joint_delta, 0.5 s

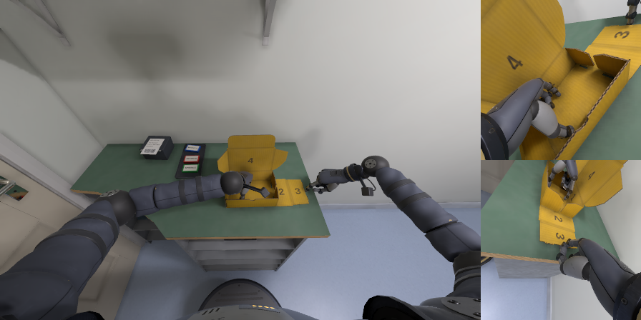R joints 20 56 -23 85 92 -70 -61, 483 -365 861, -5 1 -100, 44 90 -1, 0, tips 33 78 94, 27 104 124, 5 40 64, -10 37 59, -22 38 54. L joints 55 19 -84 99 25 -70 62, 500 -44 866, 1 0 -100, -92 39 -1, 48, tips 14 -3 124, 15 -89 125, 6 -43 72, -10 -41 64, -21 -39 58. Torso joints 751. Base. Head -2 47. Camera 126 -4 1462, 68 -3 -73, -4 -100 0

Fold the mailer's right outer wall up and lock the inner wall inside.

R480439567354666443335500t500500500i505516493m500500500r500500500l501499501 L493500494489498509499499t501499500i501500500m500500500r500500501l500500500 B500500500
